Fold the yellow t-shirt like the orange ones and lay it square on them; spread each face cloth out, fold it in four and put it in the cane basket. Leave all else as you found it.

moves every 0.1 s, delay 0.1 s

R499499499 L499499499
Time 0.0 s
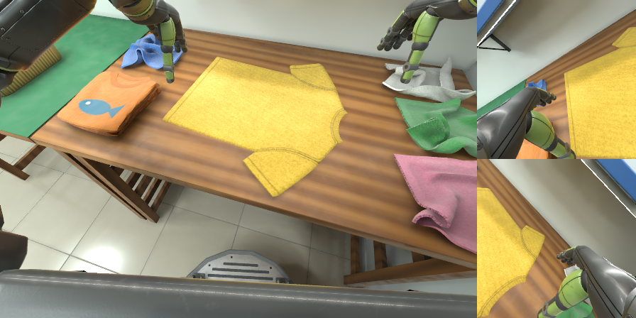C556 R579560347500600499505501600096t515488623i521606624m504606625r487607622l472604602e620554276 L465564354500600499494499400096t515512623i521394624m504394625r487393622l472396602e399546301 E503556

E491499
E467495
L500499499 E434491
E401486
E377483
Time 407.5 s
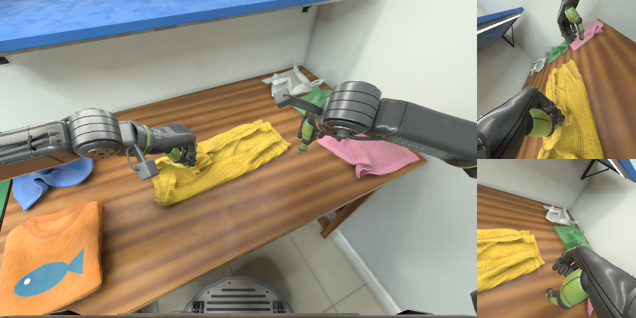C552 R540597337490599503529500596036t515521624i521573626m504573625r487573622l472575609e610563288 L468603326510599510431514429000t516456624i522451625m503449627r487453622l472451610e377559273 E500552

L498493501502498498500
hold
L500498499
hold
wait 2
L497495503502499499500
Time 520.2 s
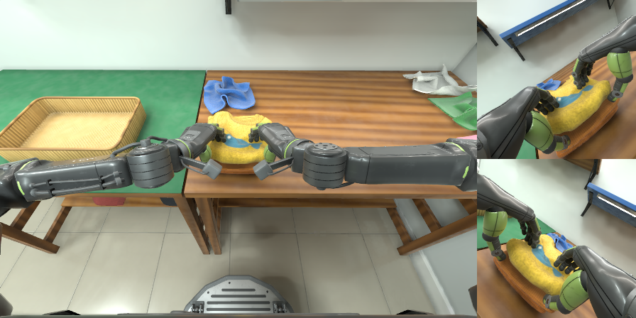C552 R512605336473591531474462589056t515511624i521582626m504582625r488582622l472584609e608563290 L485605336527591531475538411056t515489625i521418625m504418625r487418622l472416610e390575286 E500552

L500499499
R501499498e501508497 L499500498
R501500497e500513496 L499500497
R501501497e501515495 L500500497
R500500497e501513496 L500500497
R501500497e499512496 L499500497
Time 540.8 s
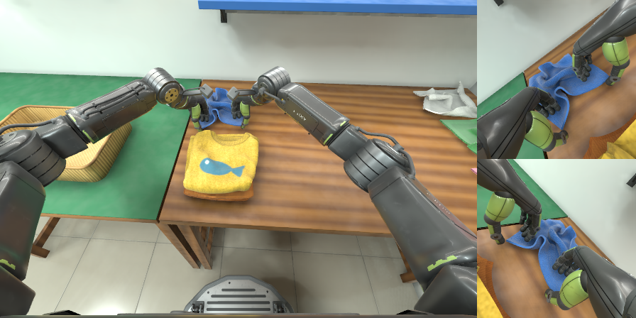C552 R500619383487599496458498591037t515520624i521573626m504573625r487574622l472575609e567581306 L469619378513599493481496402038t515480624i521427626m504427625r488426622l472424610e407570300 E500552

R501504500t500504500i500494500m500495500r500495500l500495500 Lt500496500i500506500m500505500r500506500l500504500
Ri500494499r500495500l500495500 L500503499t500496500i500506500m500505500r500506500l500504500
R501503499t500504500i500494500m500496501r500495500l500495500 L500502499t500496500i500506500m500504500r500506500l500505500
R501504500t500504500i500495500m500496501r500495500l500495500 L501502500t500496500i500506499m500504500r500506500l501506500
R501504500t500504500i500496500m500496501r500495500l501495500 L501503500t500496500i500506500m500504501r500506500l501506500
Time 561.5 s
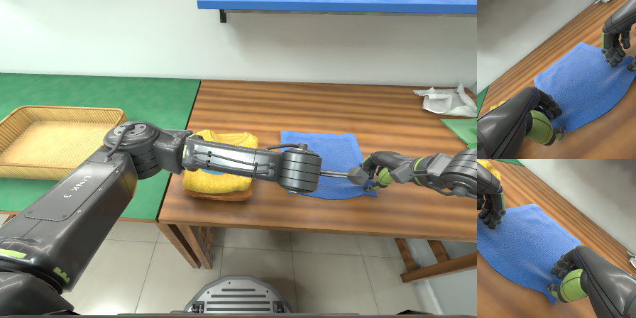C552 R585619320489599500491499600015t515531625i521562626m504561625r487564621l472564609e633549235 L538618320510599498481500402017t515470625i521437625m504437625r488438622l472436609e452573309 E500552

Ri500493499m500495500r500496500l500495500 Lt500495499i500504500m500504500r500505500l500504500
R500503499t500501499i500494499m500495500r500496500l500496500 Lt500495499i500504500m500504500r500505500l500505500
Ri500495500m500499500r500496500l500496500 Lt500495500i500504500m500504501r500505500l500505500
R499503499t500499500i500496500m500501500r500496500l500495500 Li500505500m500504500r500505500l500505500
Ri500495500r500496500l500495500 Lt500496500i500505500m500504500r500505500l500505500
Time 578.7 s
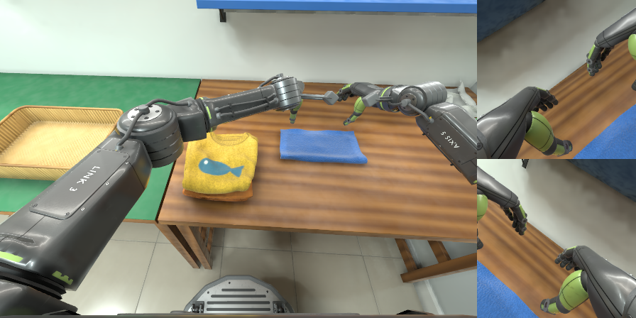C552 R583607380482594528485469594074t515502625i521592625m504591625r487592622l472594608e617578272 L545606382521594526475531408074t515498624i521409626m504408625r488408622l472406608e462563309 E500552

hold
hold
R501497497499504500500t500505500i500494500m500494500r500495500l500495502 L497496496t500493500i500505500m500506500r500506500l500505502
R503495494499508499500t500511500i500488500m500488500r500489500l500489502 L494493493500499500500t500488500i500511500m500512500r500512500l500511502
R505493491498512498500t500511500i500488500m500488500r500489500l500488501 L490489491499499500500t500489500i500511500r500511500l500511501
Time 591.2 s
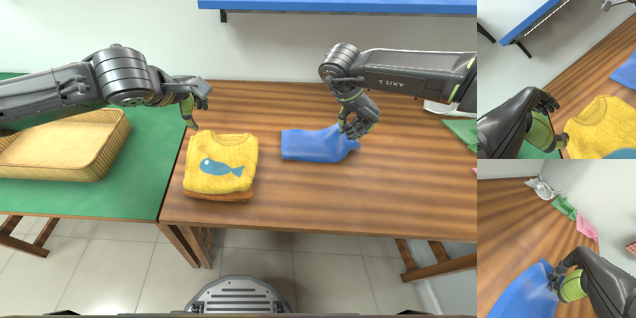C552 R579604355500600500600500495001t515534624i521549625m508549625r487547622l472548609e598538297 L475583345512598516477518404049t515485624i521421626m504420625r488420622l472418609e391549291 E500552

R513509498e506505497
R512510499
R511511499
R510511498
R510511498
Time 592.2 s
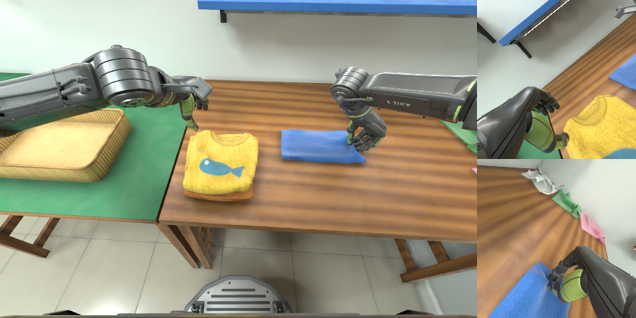C552 R590616354500600500600500495001t515534624i521549625m508549625r487547622l472548609e603544294 L475583345511598516477518404049t515485624i521421626m504420625r488420622l472418609e391550291 E500552

hold
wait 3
Rt505540479i497476487l500501500
Rt503529488i498488494m497498498r499508501l498507501
Rt500503498i500510501m496515501r498521502l497520502
Rt500482501i500526501m497529502r500529501l499526501
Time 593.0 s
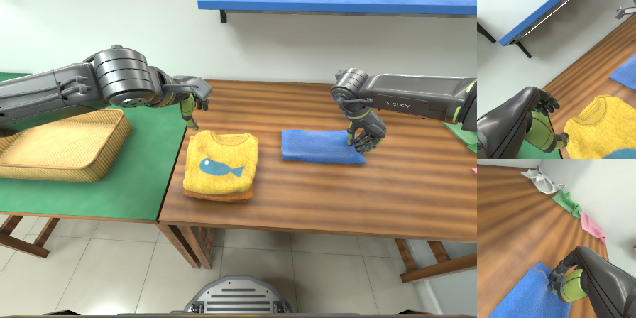C552 R590617354500600500600500495002t514535624i520552626m506553625r486556623l470556610e603544294 L475583345512598516477518404049t515485624i521421626m504420625r488420622l472418609e391550291 E500552

Rt501476501i501525500m498524500r501520500l502524499
Ri500520498m499516499r502509498
Rt500492499i500509499m500506499r501506498l502507499
Rm500503500
Rr500504500
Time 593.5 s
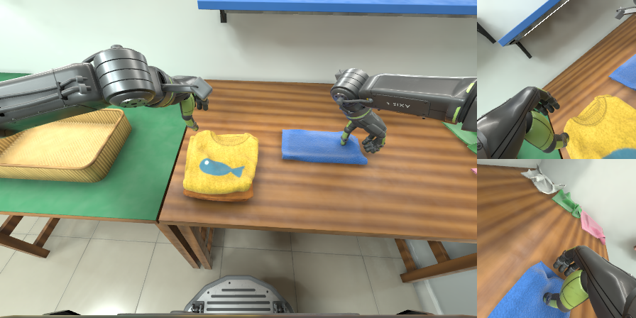C552 R590617354500600500600500495050t515513624i521579625m504579625r488577622l472581610e603544294 L475583345511598516477518404049t515485624i521421626m504420625r488420622l472418609e391550291 E500552

Rt500501500
Ri500499500
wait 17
R500500499
R501502499
R502505499
R502505499
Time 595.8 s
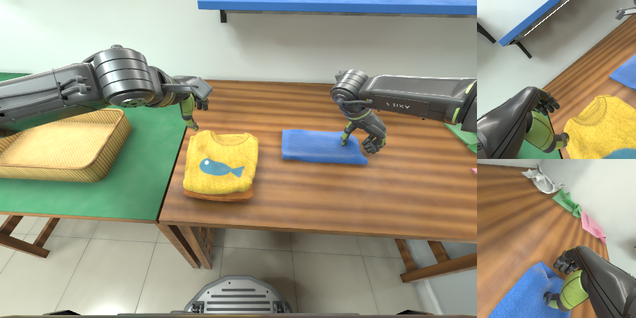C552 R590618354500600500600500495049t515514624i521579625m504579625r488580622l473581610e603544294 L475583345512598516477518404049t515485624i521421626m504420625r488420622l472418609e391550291 E500552

R501505499
R501505499
R502506499
R502505498
R501503498
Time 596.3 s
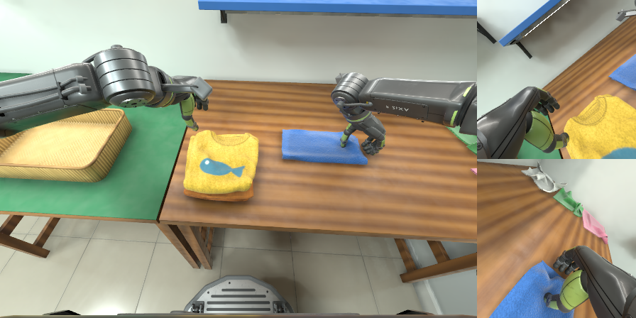C552 R591619355500600501600500495051t514513624i521579625m504579625r488580622l473581610e604545295 L475583345512598516477518404049t515485624i521421626m504420625r488420622l472418609e391550291 E500552

hold
Rt501502501
Rt501503501
hold
hold
Rt501503500
R501503498
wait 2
R500503498t501506500i500495500m500495500r500495500l500497500
R499503498
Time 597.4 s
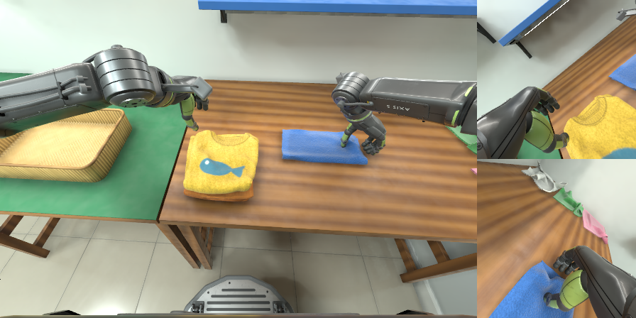C552 R591619355499600501600501495050t515513625i521579625m504579625r488580622l473581610e604545294 L475583345512598516477518404049t515485624i521421626m504420625r488420622l472418609e391550291 E500552

R498503498i500495500m500495500r500495500
R498503499t500505500i500495500m500495500r500495500l500497500
R498503499t500505500i500494500m500495500r500495500
R498503498t501505500i500494500m500495500r500495500l500497500
R498503498t501506500i500494500m500495500r500495500l500497500
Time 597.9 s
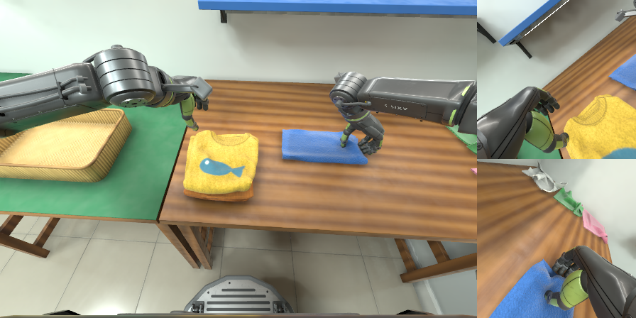C552 R590619355499600501600501495037t514518625i521570626m504570625r488571622l473576610e603545295 L475583345512598516477518404049t515485624i521421626m504420625r488420622l472418609e391550291 E500552

R498503498i500494500m500495500r500495500l500497500
R498503498t500506500i500494500m500495500r500495500l500496500
R498503498t500506500i500494500m500495500r500495500
R498503499t500506500i500494500m500495500r500495500l500496500
R498503499t500507500i500494500m500495500r500495500l500495500
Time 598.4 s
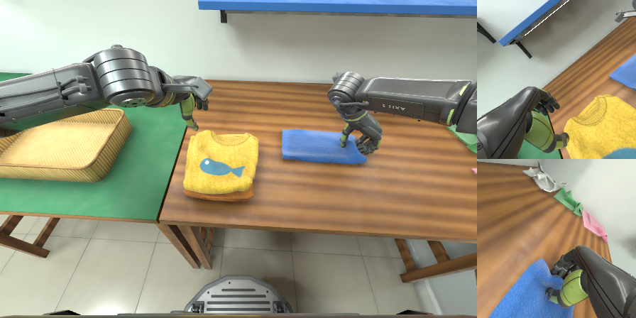C552 R588619355500600501600500495024t515523625i521561626m504563625r488563622l472571610e603545295 L475583345512598516477518404049t515485624i521421626m504420625r488420622l472418609e391550291 E500552

R498503498t501507500i500494500m500495500r500494500
R498503498t501508500i500493500m500495500r500494500l500494500
R498504498t501508499i500493499m500495500r500494500l500494500
R499503498t500509499i500492498m500494500r500494500l500494499
R499503498t500503499i500493498m500494499r500494500l500494499
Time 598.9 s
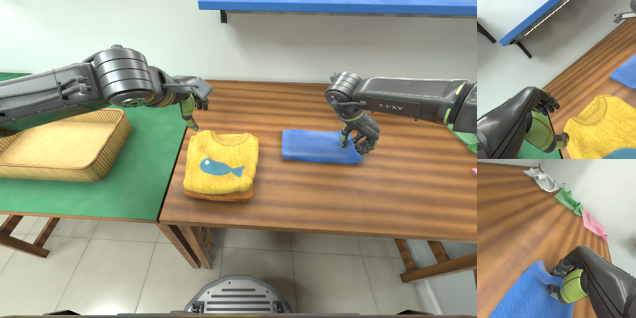C552 R587619355500600501600500495010t515529625i521553626m504556626r487555622l472563610e602545296 L475583345512598516477518404049t515485624i521421626m504420625r488420622l472418609e391550291 E500552

Rm500493499r500494500l500494500
Rm500492498r500495499
Ri500498499l500495500
Rt502520494i499491496m501495496l500492500
Rt504535486i498482492m501491494
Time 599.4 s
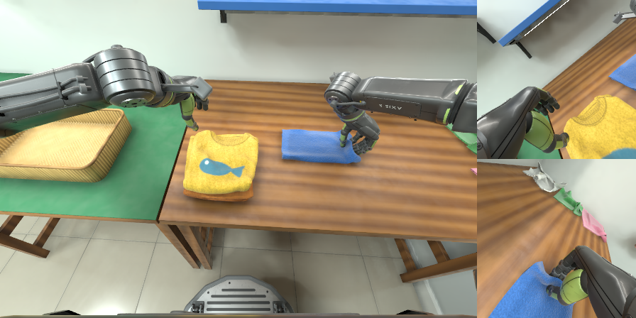C552 R587619355500600501600500495008t515528625i521550625m504551626r487548622l472553609e602545296 L475583345512598516477518404049t515485624i521421626m504420625r488420622l472418609e391550291 E500552

Rt506546478i497476488m501488493
hold
Ri497476487
Rt506544477i497475486m503488494
hold
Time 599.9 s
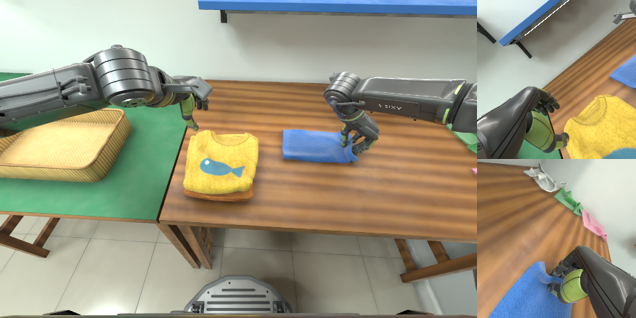C552 R587619355500600500600500495003t515532624i522550626m503550625r487547621l472549609e602545296 L475583345512598516477518404049t515485624i521421626m504420625r488420622l472418609e391550291 E500552

R500499499500500500500m502487494
R499498499
R497496499i496474486
R494491499
R492487499
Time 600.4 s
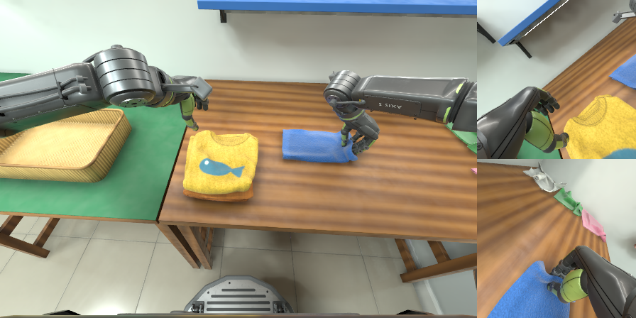C552 R585618354500600500600500495002t516533624i522551626m504550626r487547621l472549609e601545296 L475583345511598516477518404049t515485624i521421626m504420625r488420622l472418609e391550291 E500552

R491486499
R491487499
R491488499
R491489500
R491490500
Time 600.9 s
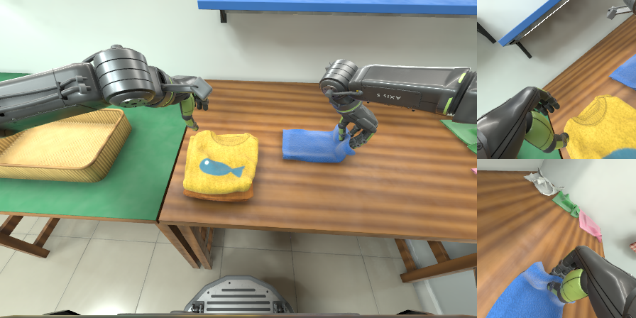C552 R581611354500600500600500495002t516533624i522551626m504550626r487547621l472549609e600542297 L475583345512598516477518404049t515485624i521421626m504420625r488420622l472418609e391550291 E500552

R492492499
R494494499
R497496499
hold
hold
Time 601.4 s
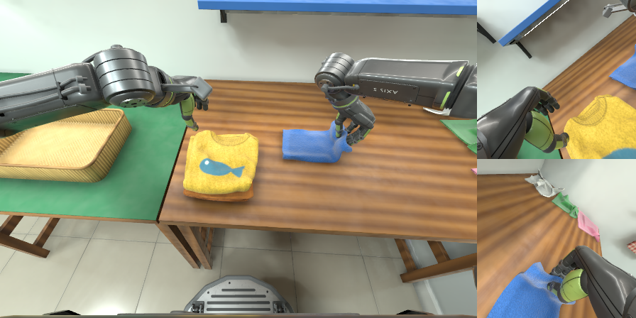C552 R578608354500600500600500495002t516533624i522551626m504550626r487547621l472549609e598540297 L475583345512598516477518404049t515485624i521421626m504420625r488420622l472418609e391550291 E500552

R497495500
R494491500500500501500
R490487500500500502500
R488486500500500502500
R486488500500500502500
R485492500e490491504
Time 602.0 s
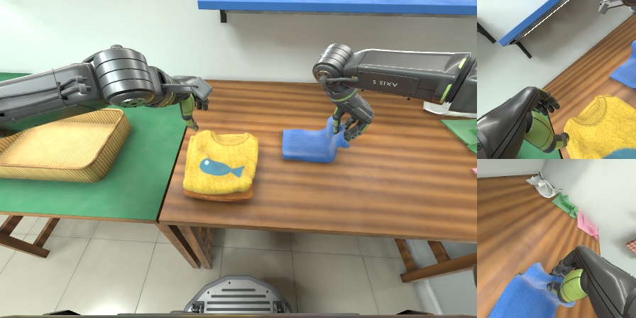C552 R574604355498600500600502495002t516533624i522551626m504550626r487547621l472549609e597539298 L475583345512598516477518404049t515485624i521421626m504420625r488420622l472418609e391550291 E500552

R484495500e486489506
R483497500e486492506
R483500500500500499500
R482502500500500498500
R482504500500500498500
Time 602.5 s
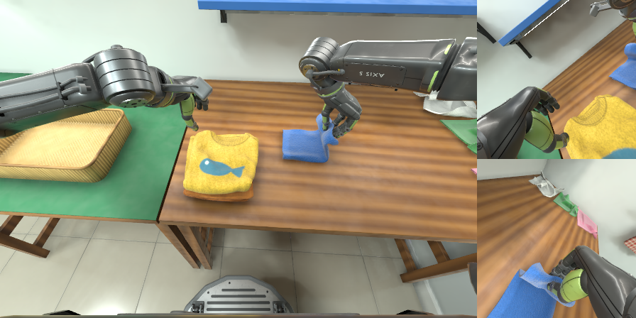C552 R565602355498600500600502495002t516533624i522551626m504550626r487547621l472549609e590535301 L475583345512598516477518404049t515485624i521421626m504420625r488420622l472418609e391550291 E500552

R483505500500500498500
R484506500500500497500
R485508499500500496500e479502509
R487509499500500496500e479498507
R489508500500500496500e481500506
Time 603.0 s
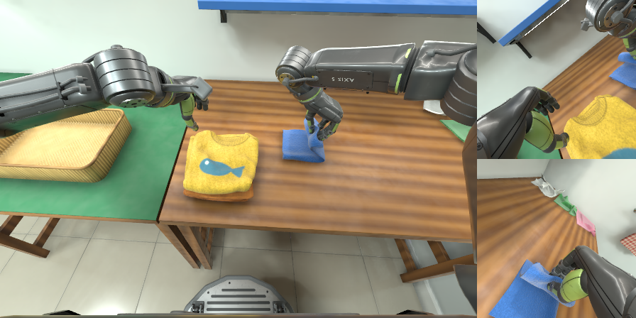C552 R556606356504600500600496495002t516533624i522551626m504550626r487547621l472549609e578536306 L475583345512598516477518404049t515485624i521421626m504420625r488420622l472418609e391550291 E500552

R492506500500500497500e485502505
R495505499500500498500e490504504
R498502499
hold
hold
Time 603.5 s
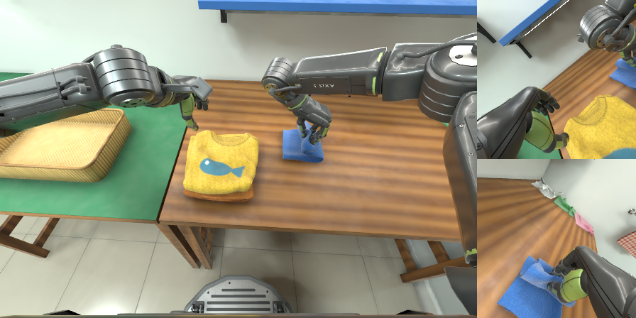C552 R553609356508600500600492495002t516533624i522551626m504550626r487547621l472549609e574537308 L475583345512598516477518404049t515485624i521421626m504420625r488420622l472418609e391550290 E500552

R500501499500500502500
R500502499500500504500
R499504499500500507500
R498505499501500508500
R498505499501500508500
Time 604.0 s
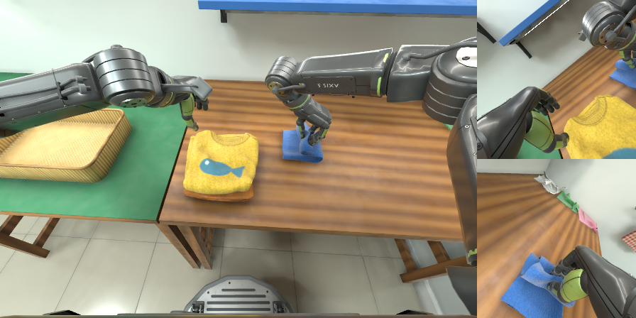C552 R552611356501600500600499495002t516533624i522551626m504550626r487547621l472549609e576537307 L475583345512598516477518404049t515485624i521421626m504420625r488420622l472418609e391550291 E500552

R498504499501500508500
R499504499500500506500
R500502499500500504500t505543477
R500500499
hold
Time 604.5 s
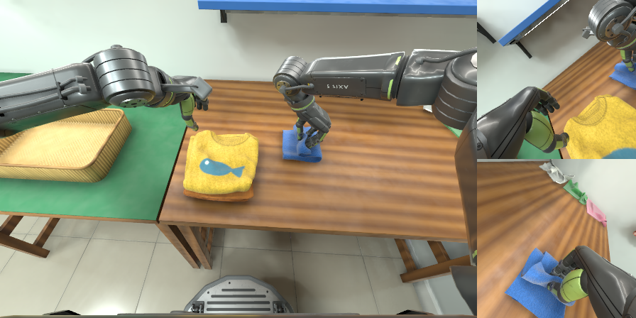C552 R551613356490600501599510495002t516533625i522551626m504549626r487547621l472549609e581539306 L475583345512598516477518404049t515485624i521421626m504420625r488420622l472418609e391550291 E500552

hold
Rt505542479i496475487
Rt502529489i498488495m501500498r499510503l497509502
Rt499498500i500520503m500524502r498526503l497526503
Rt499473500i500534500m500536501r500539500l501536500
Rt499466500i499534498m500530499r500528499l502528498
Rt500469499r502514498l502516497
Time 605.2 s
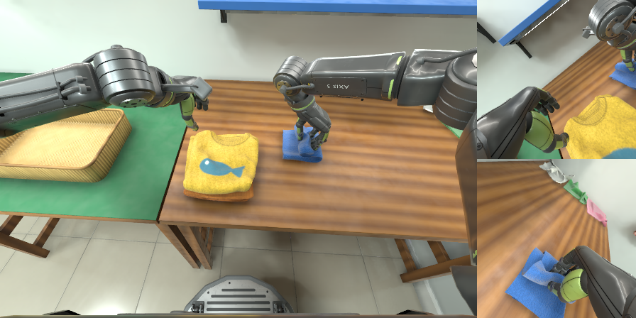C552 R550613356490600501599510495024t515529625i522567628m504570628r486572624l469573613e581539306 L475583345512598516477518404049t515485624i521421626m504420625r488420622l472418609e391550291 E500552

Rt500489498m500508498r501507498l502509497
Rt500499500r501505499
Rt500503500
R499499499
R498499499
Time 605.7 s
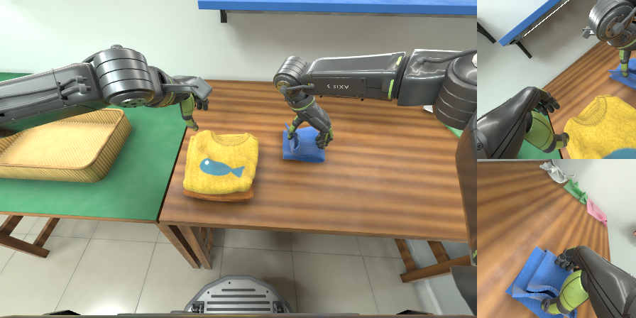C552 R550613356490600501599510495071t515503624i521589625m504589625r488590622l473589609e581539306 L475583345512598516477518404049t515485624i521421626m504420625r488420622l472418609e391550291 E500552

R497499499
R498499500
R498499500
R497499499
R497499499
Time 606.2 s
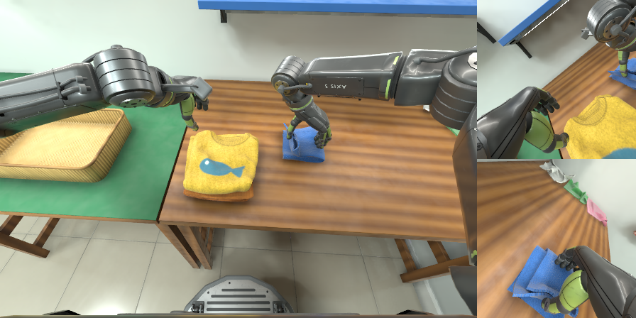C552 R549613356490600501599510495070t515504624i521589625m504589625r488590622l473589609e580539306 L475583345512598516477518404049t515485624i521421626m504420625r488420622l472418609e391550291 E500552

R498499499
R498498499
R497498499
R497499499
R498499499
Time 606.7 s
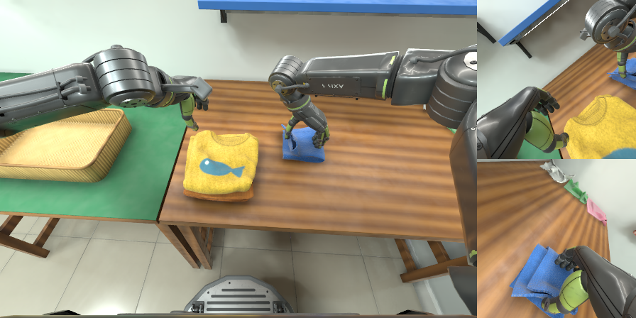C552 R548613356490600501599510495070t515504624i521589625m504589625r488590622l473589609e579539307 L475583345512598516477518404049t515485624i521421626m504420625r488420622l472418609e391550291 E500552

R498499499
R498498499
R498499499
R497499500
R497499500
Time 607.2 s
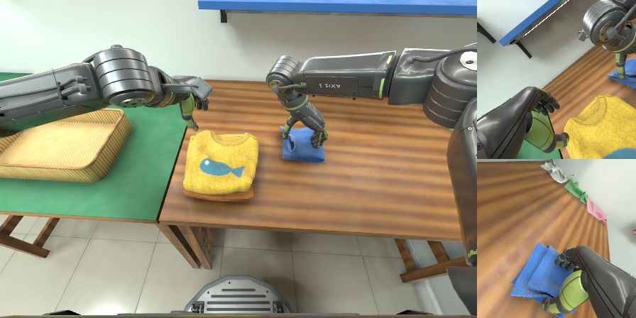C552 R546613356490600501599510495070t515504624i521589625m504589625r488590622l473589609e578539307 L475583345512598516477518404049t515485624i521421626m504420625r488420622l472418609e391550291 E500552

R498498499
R498499499
R497499499
R497499499
R498498499
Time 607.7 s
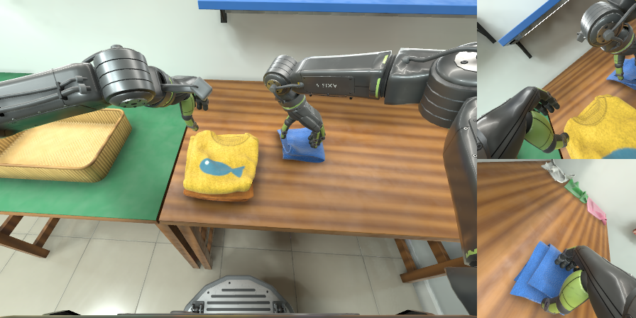C552 R545613356490600501599510495070t515504624i521589625m504589625r488590622l473589609e577539307 L475583345512598516477518404049t515485624i521421626m504420625r488420622l472418609e391550291 E500552

hold
R500499499
hold
hold
R499498499502500504500
R497497500503500508500
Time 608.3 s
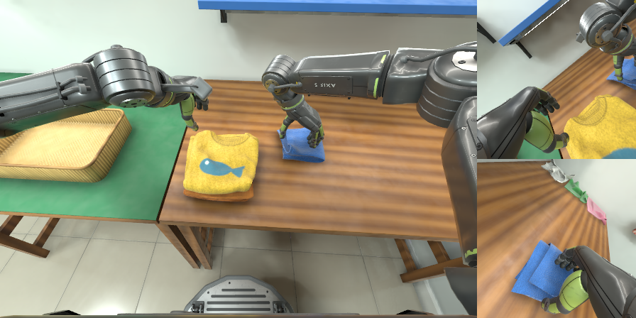C552 R544613356490599501599510495070t515504624i521589625m504589625r488590622l473589609e576539308 L475583345512598516477518404049t515485624i521421626m504420625r488420622l472418609e391550290 E500552

R495496500504501510500
R492496500504501510500
R490497500503500507500
R489498500501500504500
R488499500500500502500
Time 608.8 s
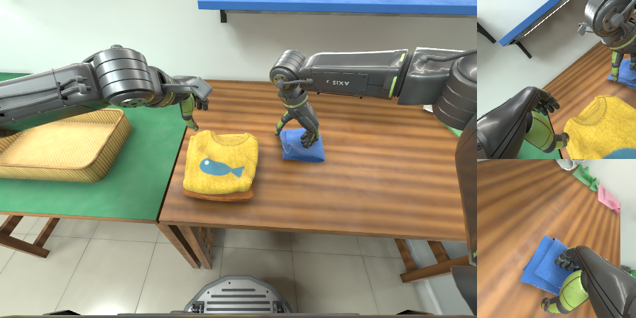C552 R539611357475597507597526495070t515504624i521589625m504589625r488590622l473589609e581539306 L475583345512598516477518404049t515485624i521421626m504420625r488420622l472418609e391550291 E500552

R488499500500500501500
R489499499500500501500
R491499499
R493500500
R495500500
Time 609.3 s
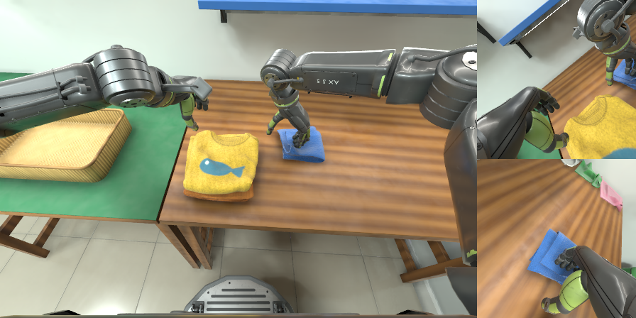C552 R533611357473596507596527495070t515504624i521589625m504589625r488590622l473589609e578540307 L475583345512598516477518404049t515485624i521421626m504420625r488420622l472418609e391550291 E500552

hold
hold
hold
R504498497t500513500i500487500m500488500r500488500l499490500
R509498494
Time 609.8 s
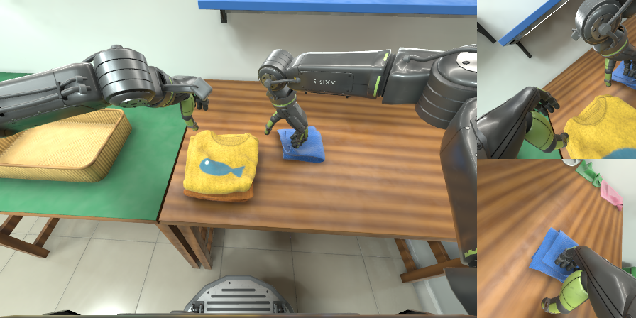C552 R532612357473596507596527495069t515505624i521589625m504589625r488590622l473589609e577540308 L475583345512598516477518404049t515485624i521421626m504420625r488420622l472418609e391550291 E500552

R512498492t500512500i500487500m500488500r500488500l499491499
R513498491t500508500i500495500m500495500
R510498492t500502500i500496500m500495500r500495500l500496500
R506499492t500502500i500497500m500496500r500496500
R501499492t500502500i500498500m500499500r500494500l500494500
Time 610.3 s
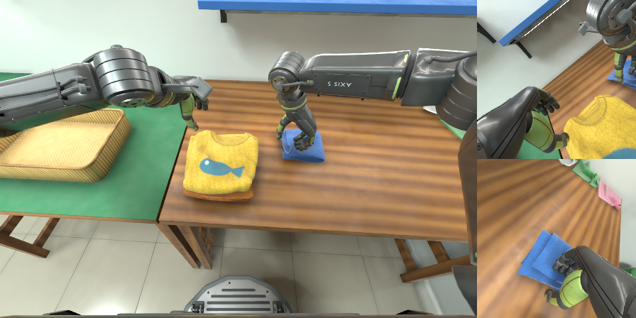C552 R538611353473596507596528495039t515519624i521573625m504573625r488574622l472576609e583539305 L475583345512598516477518404049t515485624i521421626m504420625r488420622l472418609e391550291 E500552

R497500493t501516497i500492499m500496499r500495500l500495500
R491500494t500506499i500498500m500498500r500495500l500495500
R487501494t501515497i500492499m500494499r500496500l500496500
R486500496t499492502i500504501m500501501r500503500l500504500
R486499498500500501500
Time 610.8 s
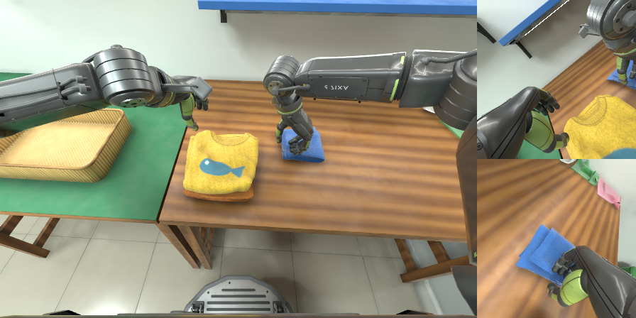C552 R534612351473596507596527495020t516532622i521566625m504569625r488567622l472569609e582539306 L475583345512598516477518404049t515485624i521421626m504420625r488420622l472418609e391550291 E500552

R488498499t499490502
R491497499500500500500t500496500
R495494499
R498491500500500499500
R499488500500500498500
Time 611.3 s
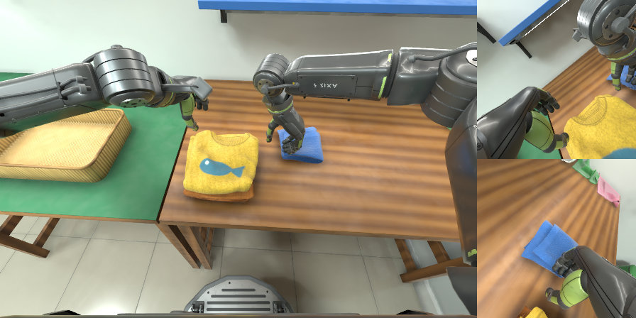C552 R529610350473596507596528495035t515522624i521572626m504572626r488572622l472575609e578539307 L475583345512598516477518404049t515485624i521421626m504420625r488420622l472418609e391550291 E500552

R499486500500500497500
R499485500500500497500
R500486500500500497500
R501489500500500497500
R500492500
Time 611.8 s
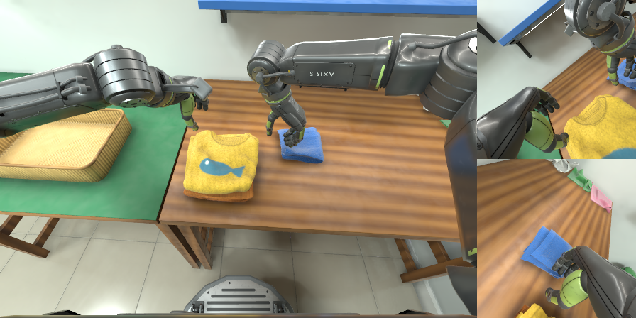C552 R528603351478597506597522495035t515522624i521572626m504572626r488572622l472575609e575535307 L475583345512598516477518404049t515485624i521421626m504420625r488420622l472418609e391550291 E500552

R500495500
hold
hold
hold
R508497499500497498500 L501499499500499500500
R517494499500494497500 L503499499500499501500
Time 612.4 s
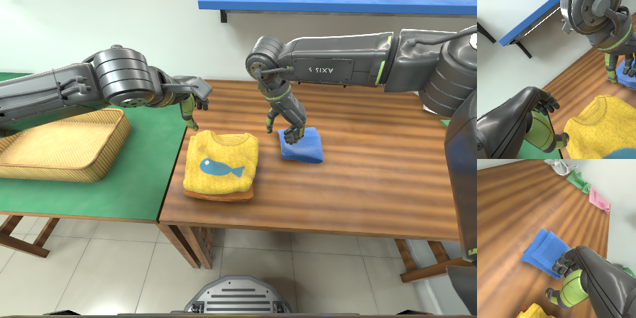C552 R528602351479598506598521495035t515522624i521572626m504572626r488572622l472575609e574534307 L475583345512598516477518404049t515485624i521421626m504420625r488420622l472418609e391550291 E500552

R526490499500491496500e517489492 L506499499500499501500
R532489498501489495500 L508499499500498501500
R535488498501488494500 L510500499500498501500
R534489498501488494500 L511500500500498501500
R533489499501488494500 L513500500500498501500
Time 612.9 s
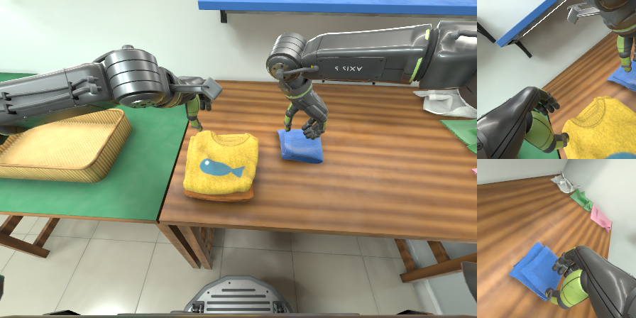C552 R542598351486599504598513512035t515522624i521572626m504572626r488572622l472575609e584530303 L478583345510598516480517404049t515485624i521421626m504420625r488420622l472418609e394549293 E500552

R532490499501488495500 L514500499500498501500
R531492498501488495500 L515501499500499501500
R530493498501488496500 L515501499501498501500
R529494498502489496500 L516502499501498501500
R528496498502489496500 L517502499500498501500
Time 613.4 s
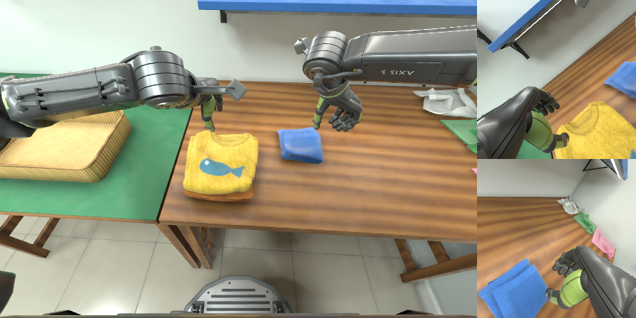C552 R560593351494600504594504535035t515522624i521572626m504572626r488572622l472575609e597527294 L485584345507598516483517403049t515485624i521421626m504420625r488420622l472418609e402549299 E500552

R527497498501489497500 L518502500500498501500
R527498497501489497500 L519502500500498501500
R526498497502490497500 L520504499500498501500e521497510
R525498497502490498500e519501479 L522505499
R524499497502490498500e520504478 L525505499501498501500
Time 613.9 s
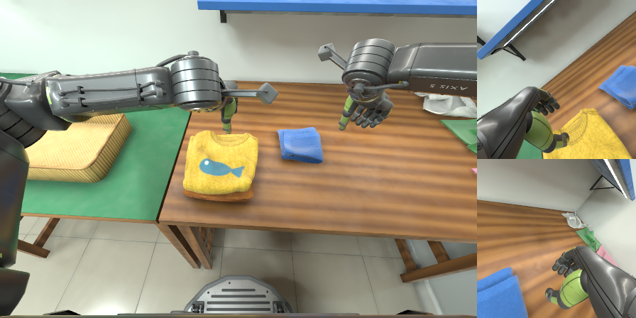C552 R575592350499600506585497553035t515522624i521572626m504572626r488572622l472575609e610528283 L496586346505599516486517402049t515485624i521421626m504420625r488420622l472418609e413548305 E500552

R524498498502490498500e520508478 L527506499
R524499498502489498500e519509477 L529509500500498500500
R523499498502490498500 L530510500500497500500
R522499497502490499500 L532510499
R521498498502490499500 L534510499500498501500
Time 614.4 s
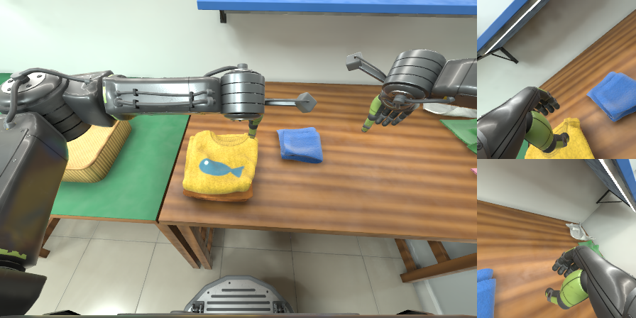C552 R588592349501600509572493569035t515522624i521572626m504572626r488572622l472575609e620532271 L511591346503599517490517402049t515485624i521421626m504420625r488420622l472418609e429550310 E500552

R521498498502490499500e515518477 L536511499500498501500
R520498498502491499500e513518478 L537512499501498500500
R518499498502492499500 L534511499501498500500
R514498498501493500500 L529509499501498500500
R510498498501495500500 L522507499e526501497
